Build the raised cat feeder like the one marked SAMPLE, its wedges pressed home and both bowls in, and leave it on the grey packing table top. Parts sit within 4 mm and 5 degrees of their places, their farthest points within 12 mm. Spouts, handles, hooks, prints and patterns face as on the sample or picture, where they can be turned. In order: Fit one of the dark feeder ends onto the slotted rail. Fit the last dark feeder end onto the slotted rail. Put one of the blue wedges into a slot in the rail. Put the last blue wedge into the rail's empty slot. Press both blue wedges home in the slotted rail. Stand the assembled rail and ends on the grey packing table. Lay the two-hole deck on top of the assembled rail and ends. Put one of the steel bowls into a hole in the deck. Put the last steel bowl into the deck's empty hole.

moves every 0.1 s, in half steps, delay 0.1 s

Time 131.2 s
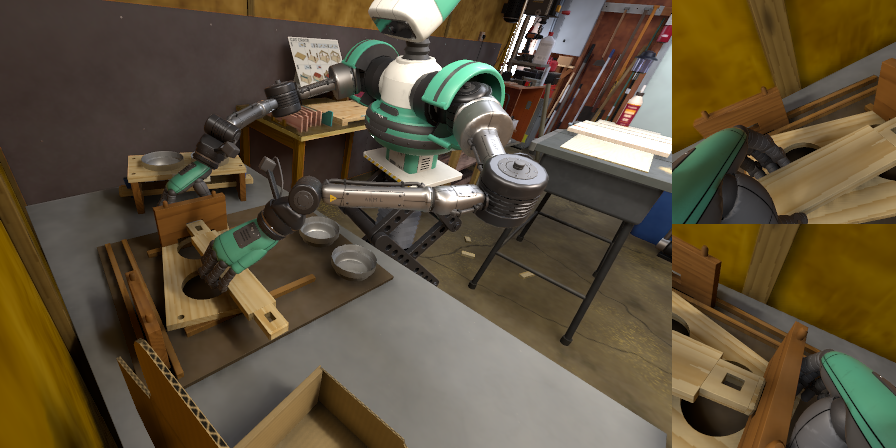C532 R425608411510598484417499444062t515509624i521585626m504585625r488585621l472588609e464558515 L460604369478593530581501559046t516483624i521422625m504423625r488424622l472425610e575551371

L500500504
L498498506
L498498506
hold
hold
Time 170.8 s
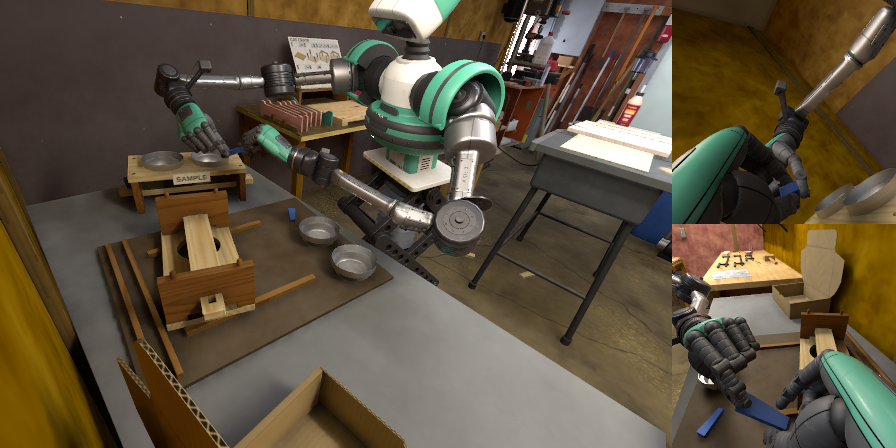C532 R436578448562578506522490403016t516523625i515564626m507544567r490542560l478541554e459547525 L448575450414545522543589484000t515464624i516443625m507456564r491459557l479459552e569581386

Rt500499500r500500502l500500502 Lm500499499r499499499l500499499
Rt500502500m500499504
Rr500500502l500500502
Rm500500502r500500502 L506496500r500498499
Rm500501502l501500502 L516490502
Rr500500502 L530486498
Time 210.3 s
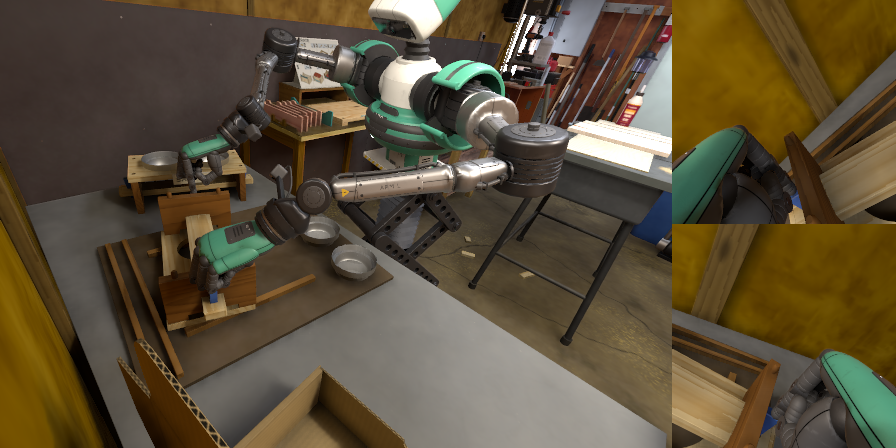C532 R426591420483596480410476463000t521544581i517548625m506544574r490540566l478539560e460526520 L459594347473596499588525541000t521456580i517452625m506457574r490460566l478461560e576537369

R500520500503500499500 L500522500
R498526499 L500528500
R498530499 L498530499
R498536499 L498532499
R496540499
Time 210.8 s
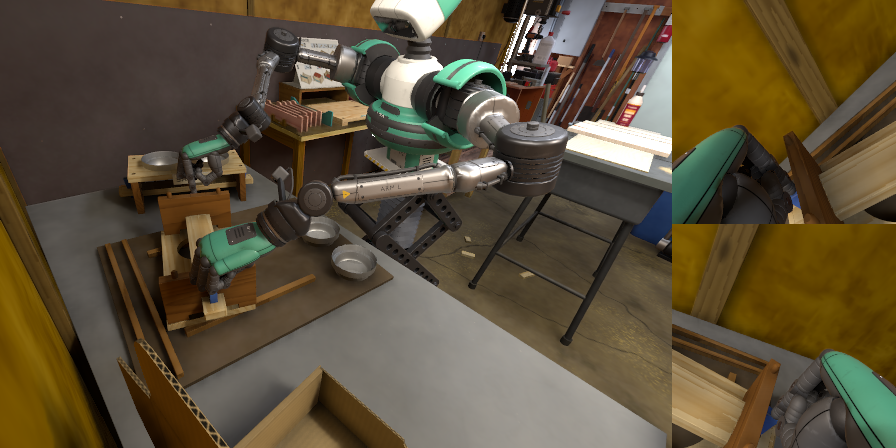C532 R426592420482596479411475463000t521544581i517548625m506544574r490540566l478539560e460525520 L459594347471596499587526541000t521456580i517452625m506457574r490460566l478461560e576537369

R496540499
R498542499
hold
R498540499
hold
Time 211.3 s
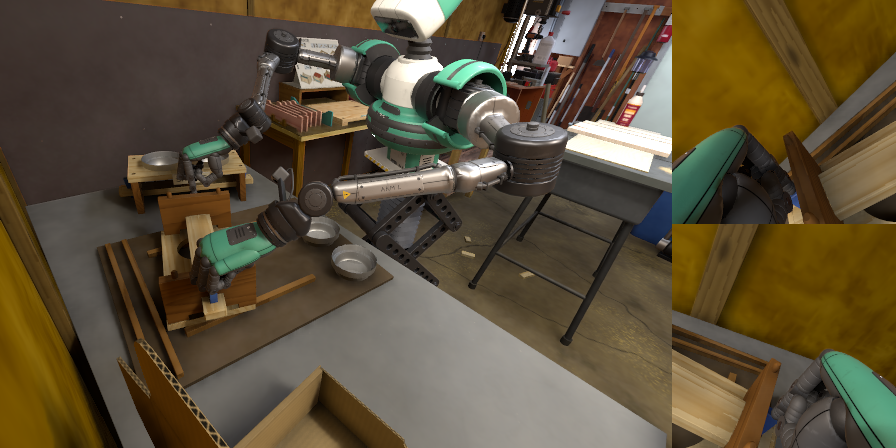C532 R426592420481596479411475463000t521544581i517548624m506544574r490540566l478539560e460526520 L459594348471596499587527541000t521456580i517452625m506457574r490460566l478461560e575537369

hold
L499532497i500502499
R498538499i500501500 L498534499
R496542499 Li501503499
R496544499i500502501 L498534499i500499500
Ri500501500 Li500499500
R501542498 Li499500500
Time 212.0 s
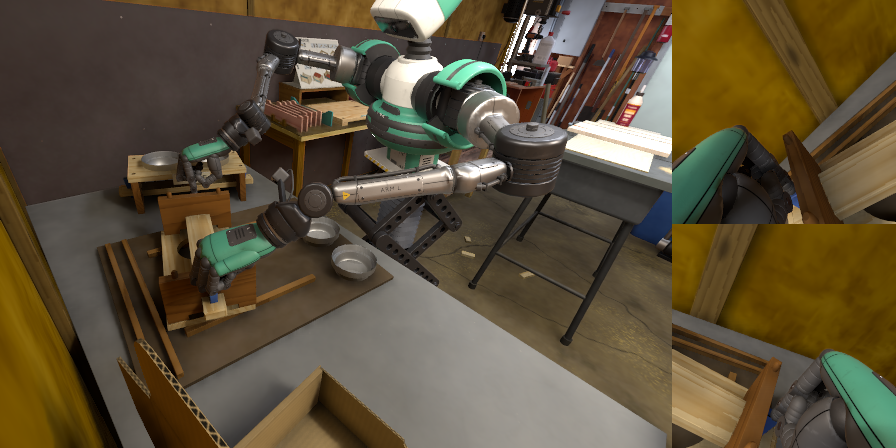C532 R425593420481596479411475463000t521544581i518546624m506544574r490540566l478539560e460527519 L459595347471596499587527541000t521456580i517451625m506457574r490460566l478461560e575538369

R499542497i499503501 Li500503499
Li501504499
Ri499503501 Li500500499
Ri499503501
Ri499504501
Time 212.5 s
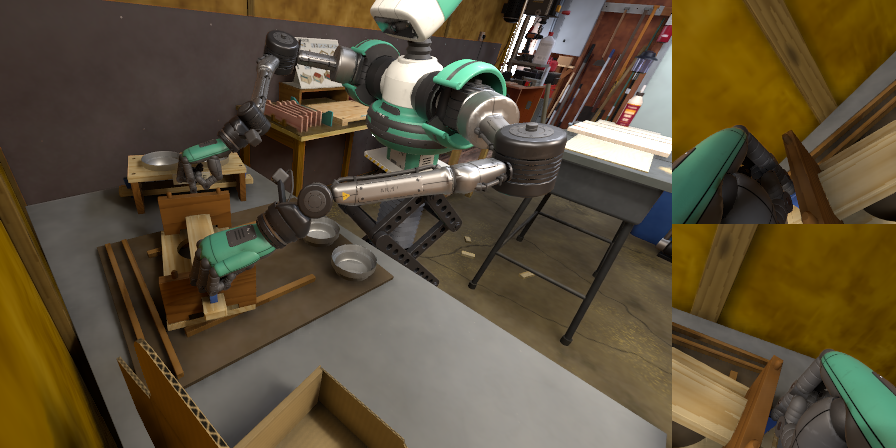C532 R426594420482596479411475463000t521544581i517546624m506544574r490540566l478539560e460527519 L459595347471596499587527541000t521456580i517451625m506457574r490460566l478461560e575538369

Li501507498
R498538499 L498526499i501509498
R498540499 L498524499i502510497
L498522499i502510496
L498520499
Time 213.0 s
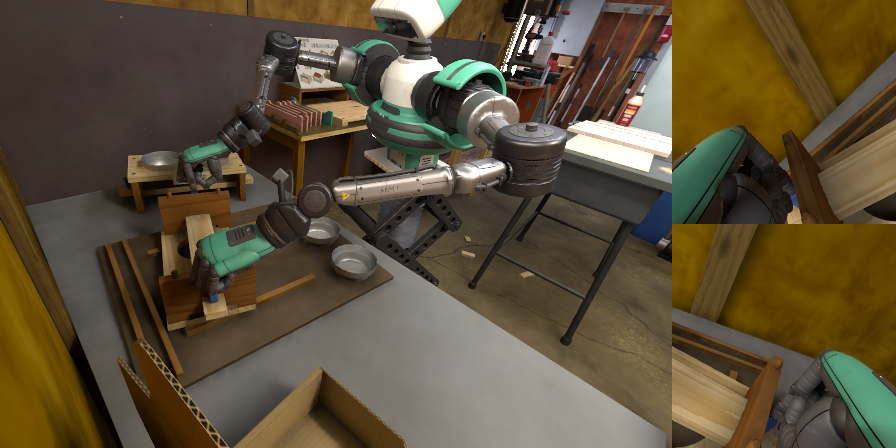C532 R425594419482596479411475463000t521543581i518545624m506544574r490540566l478539560e460527519 L459595347471596499587527541000t521456580i517452624m506457574r490460566l478461560e575538369

Li501509496
Ri498508502
Li502509496
Ri498509502 Li502510496
Ri499507502 Li502510495
R499540497503500499500i499507502 L497520501i500511495
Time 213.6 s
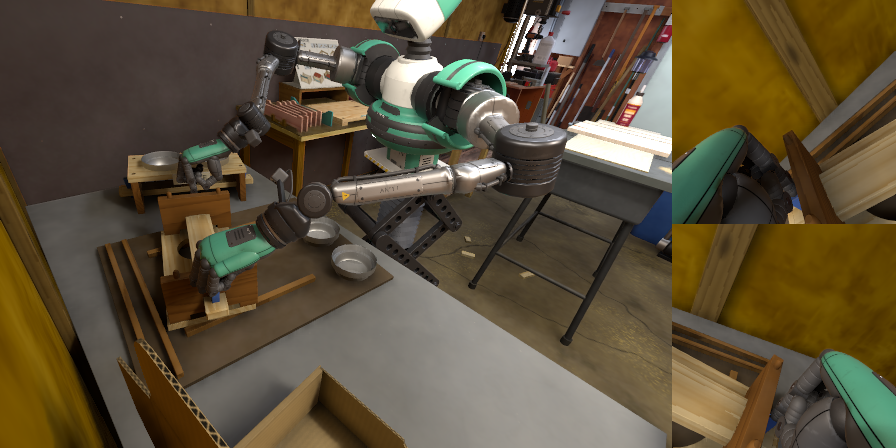C532 R425594420482596479411475463000t521543581i518546624m506544574r490540566l478539560e460527519 L460595347472596499587526542000t521456580i520456623m506457574r490460566l478461560e575538369

R501542498i498508502 Li499508496
Li500507497
Ri498509502 Li501506496
Ri498510502 Li502506496
Li501505497
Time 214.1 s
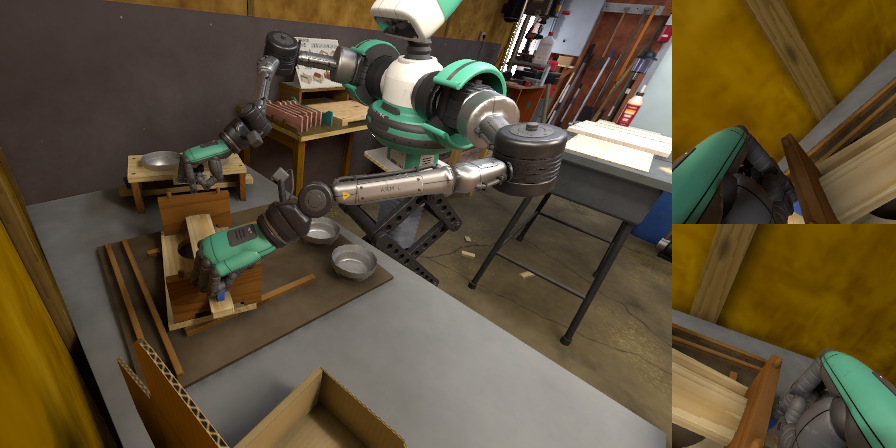C532 R426594420480596478411473463000t521544581i517547624m506544574r490540566l478539560e460528520 L460595348472596499587526541000t521458581i519460622m506457574r490460566l478461560e575538369

Ri498511502
Ri498511503 Li500501499
R496538499i498512503 L498516499i499500500
R498528499 L498508499
R496516499505500498500i498510502 L497496497
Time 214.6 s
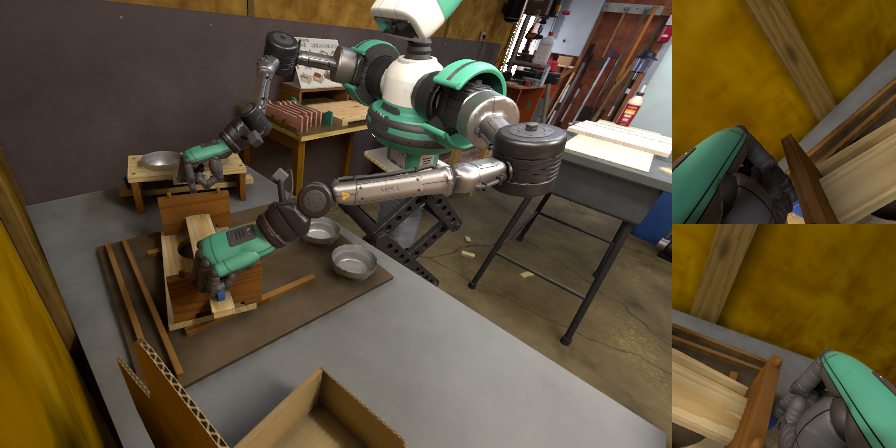C532 R426594420481596478411473463000t521544581i517549625m506544574r490540566l478539560e460528520 L460595348472596499587526541000t521456580i519460621m506457574r490460566l478461560e575538369

R496496499e502486501 L497478497
R498472499e503474503 L497456497e509480499
R499442502e503466510 L501434496i499497502
R501424509i500498499e503460514 L504422495i499495502
R500418513i501495499 L507424492i499495502
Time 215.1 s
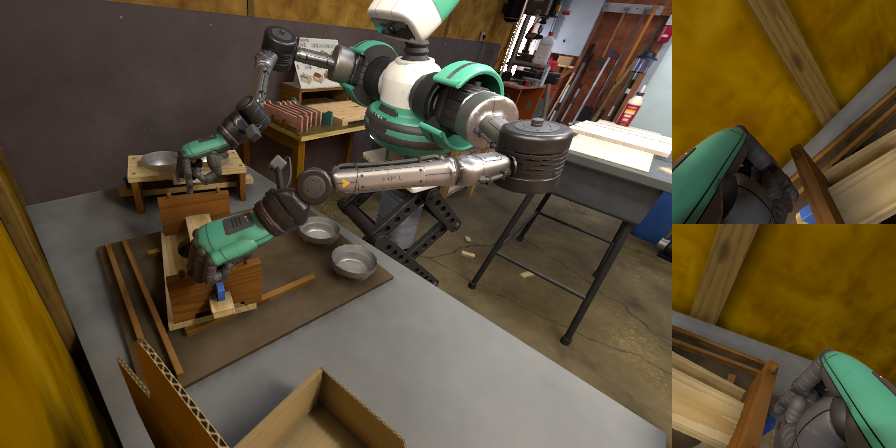C532 R426589419482596480411475463000t521544581i516554626m506544574r490540566l478539560e460524521 L459588347473596499588525542000t521456580i518459622m506457574r490460566l478461560e577535369

R497428514i501495499 L506436489i499495502
R494448511 L504456489
R495468509 L501472492
hold
R499496502
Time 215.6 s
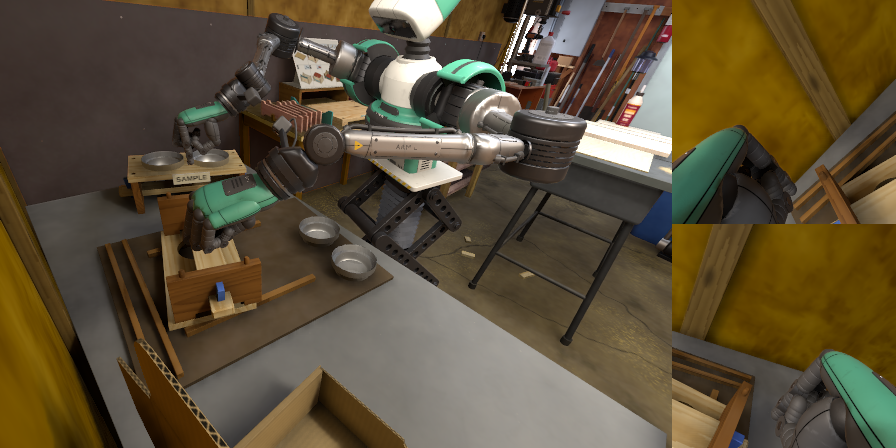C532 R425573422482596480411475463000t521544581i518547624m506544574r490540566l478539560e460516526 L461573345473596499588525541000t521456580i517452625m506457574r490460566l478461560e579531369

hold
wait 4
R500502500
hold
hold
hold
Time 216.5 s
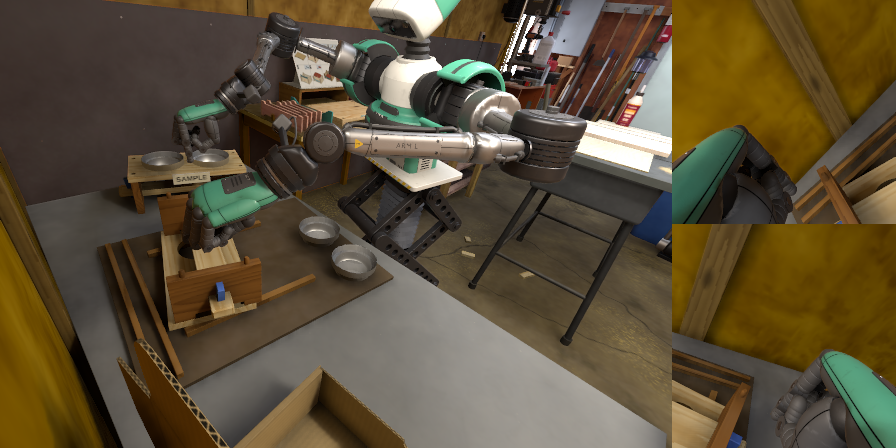C532 R425573422482596480411475463000t521544581i518547624m506544574r490540566l478539560e460516526 L461573345473596499588525541000t521456580i517452625m506457574r490460566l478461560e579531369

R501512498500498500500 L502510505499498502500
R501526492501496498500 L505524510499496502500
R501548485501494498500e499518485 L509546521499494502500
R502564482501494498500 L510562525499494502500
R502570488 L508568520499496502500
R500560494500498500500 L503562510
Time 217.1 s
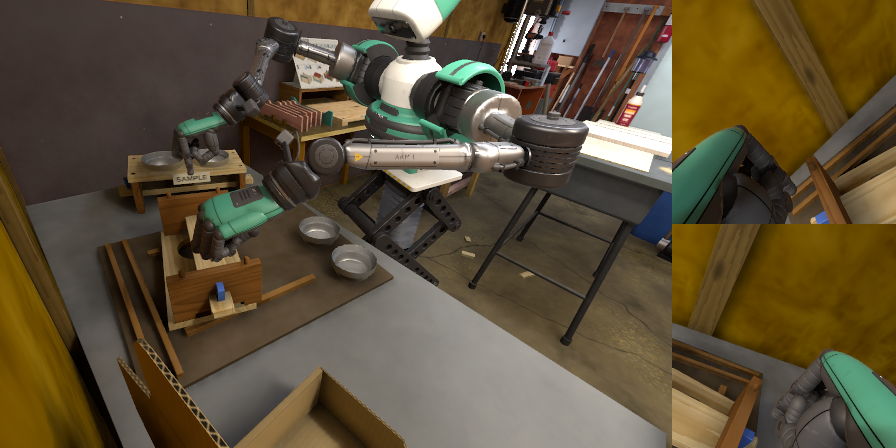C532 R425582420483597480412476459000t521544581i518547624m506544574r490540566l478539560e460520523 L462581348472596498586526544000t521456580i517452625m506457574r490460566l478461560e581534369

R501550498 L501556503
R500542500 L501548503
R499532502e500512494 L499536502
R500522500 L500526500
R500516500 L500518500
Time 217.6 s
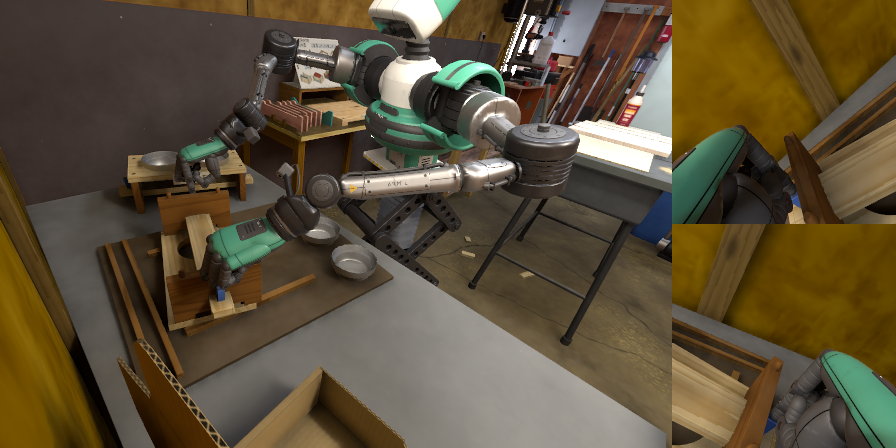C532 R425594419484597480412477459000t521544581i518547624m506544574r490540566l478539560e459527521 L462594349472596498585526545000t521456580i517452625m506457574r490460566l478461560e580537369

R500522500 L502520501
R498530499i499502501
R499534497
R498538499
R498542499i499503501 L497520497
